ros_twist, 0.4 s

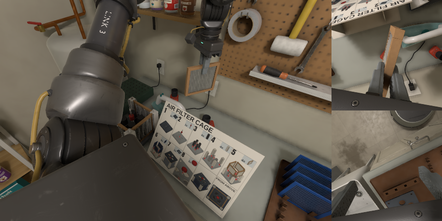R 346 -389 1239, 0 0 -100, 0 100 0, 110. L 541 426 1289, 0 0 -100, 27 96 0, 11. Base. Head 54 43. Camera 99 66 1586, 43 59 -68, 81 -59 0

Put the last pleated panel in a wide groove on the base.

right_twist: {linear: {x: 0.000, y: 0.000, z: 0.000}, angular: {x: 0.00, y: 0.00, z: 0.00}}
right_gripper: {position: 0.110}
left_twist: {linear: {x: 0.000, y: 0.000, z: 0.000}, angular: {x: 0.00, y: 0.00, z: 0.00}}
left_gripper: {position: 0.000}
cmd_vel: {linear: {x: 0.000, y: 0.000}, angular: {z: 0.604}}
head: {pan: 0.00, tilt: 0.00}
